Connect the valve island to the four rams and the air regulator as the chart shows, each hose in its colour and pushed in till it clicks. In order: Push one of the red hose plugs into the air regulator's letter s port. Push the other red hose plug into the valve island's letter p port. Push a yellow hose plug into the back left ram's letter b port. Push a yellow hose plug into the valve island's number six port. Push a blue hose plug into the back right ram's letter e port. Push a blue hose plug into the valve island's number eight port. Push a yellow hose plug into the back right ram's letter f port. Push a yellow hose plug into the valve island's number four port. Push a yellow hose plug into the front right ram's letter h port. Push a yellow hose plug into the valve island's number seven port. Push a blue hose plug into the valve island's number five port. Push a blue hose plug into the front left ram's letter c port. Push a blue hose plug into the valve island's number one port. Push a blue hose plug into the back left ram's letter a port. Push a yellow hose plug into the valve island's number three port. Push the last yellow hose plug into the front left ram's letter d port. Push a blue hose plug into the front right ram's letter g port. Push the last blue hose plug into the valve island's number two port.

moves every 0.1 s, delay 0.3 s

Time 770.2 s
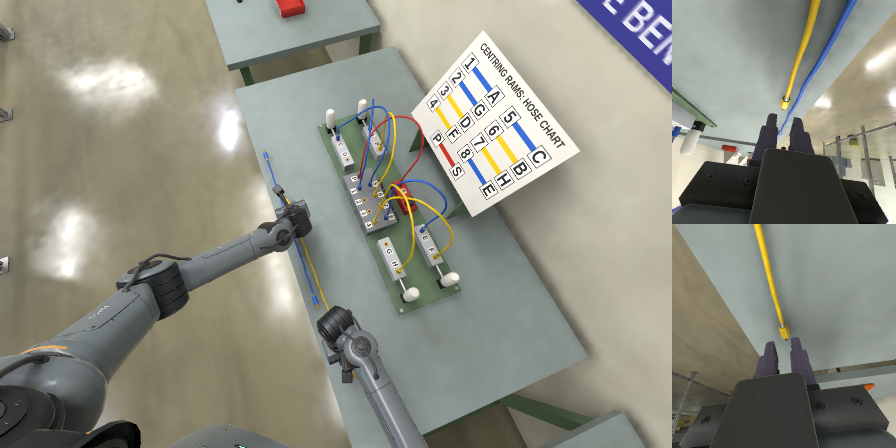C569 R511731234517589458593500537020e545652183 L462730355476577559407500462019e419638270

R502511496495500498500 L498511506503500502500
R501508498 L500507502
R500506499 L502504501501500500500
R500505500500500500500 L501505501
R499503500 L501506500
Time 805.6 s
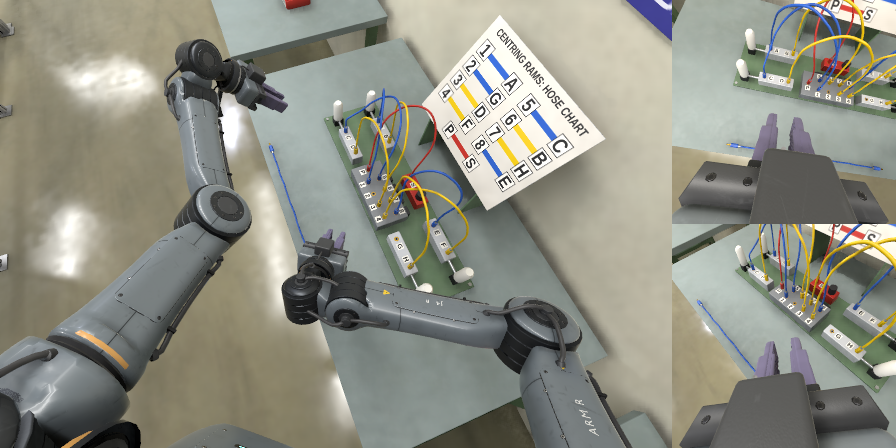C569 R502666306526563573596490475020e576621250 L467650389560577520534498406019e452613294

R497503492493496497500 L496505492499515511500
R497505492493496498500 L496507491499515512500
R496506492494495499500 L497509491500515512500
R496507492494495499500 L497511491501515511500
R496509491494496500500 L498514490501515511500
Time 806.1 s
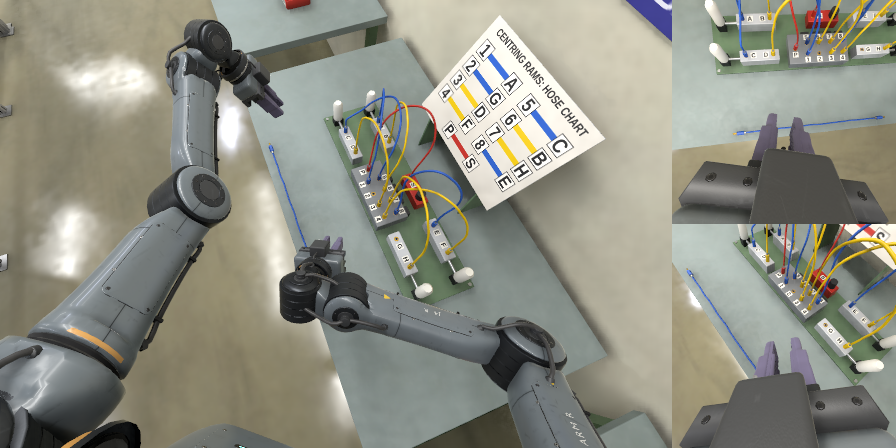C569 R500667302525571566597479486020e574629243 L465652385545589501506498400019e444607299

R495511491494496501500 L497516489502515511500
R496512491494496502500 L497518489503515511500
R496514491494496502500 L498521489503515511500
R495516491494495503500 L498523489503515511500
R495518491494495503500 L497524489504515511500
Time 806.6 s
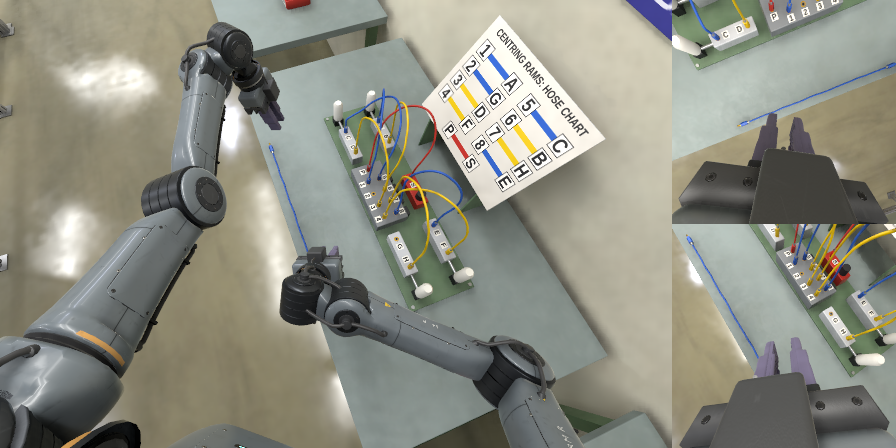C569 R498672297519578559598478497020e573635236 L463659380524597494478499402019e443607299

R496519491493495503500 L497526489505514510500
R496521491493495503500 L498528490506514510500
R495522491493495503500 L498530490507515510500
R496523492494495504500 L499531490507515509500
R496524492494495504500 L498531490507515509500
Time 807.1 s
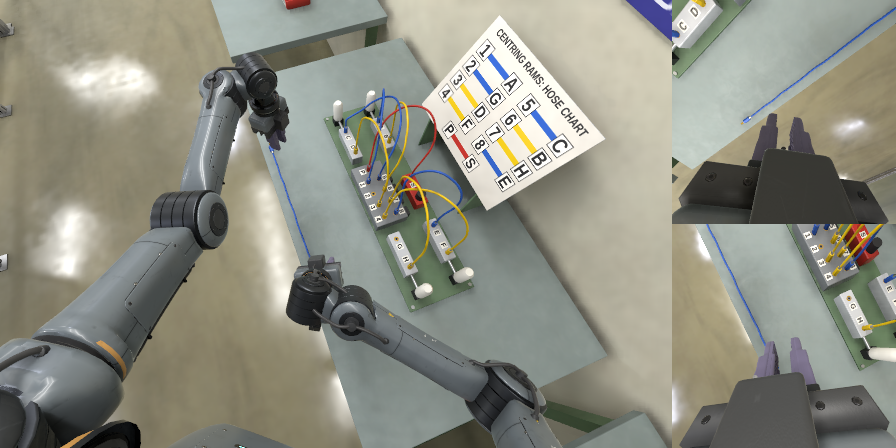C569 R496681293510586550598484508020e571641226 L462673374502600498452499412019e442614295

R496524492493495503500 L499532490508515508500
R495525493493495502500 L499532491508514507500
R496526493493495502500 L498532492509514507500
R497525494493495502500 L499531493510515507500
R497525494493495502500 L500531492510515507500
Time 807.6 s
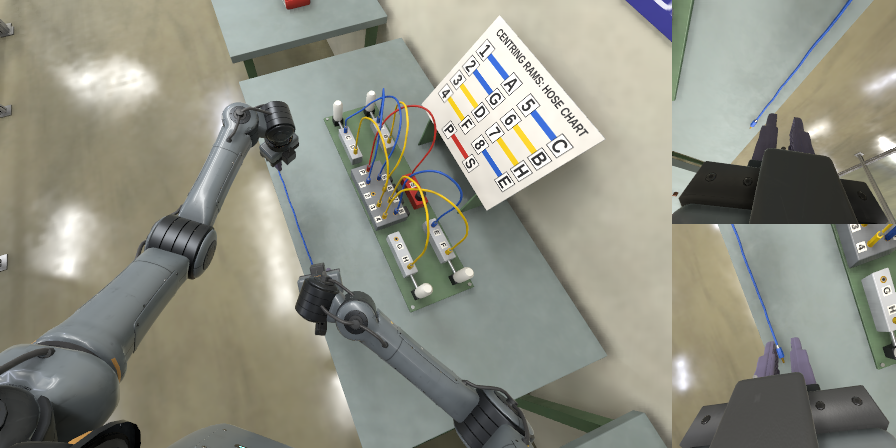C569 R493695288500592539598492519020e567647215 L461690368486598514429500430019e435625286

R497526495493494501500 L500529493510515506500
R498526496493494500500 L500527494511515505500
R498525496493495500500 L500526495511513505500
R498523496493497500500 L500523495511510505500
R499520497494498499500 L500517497511507504500
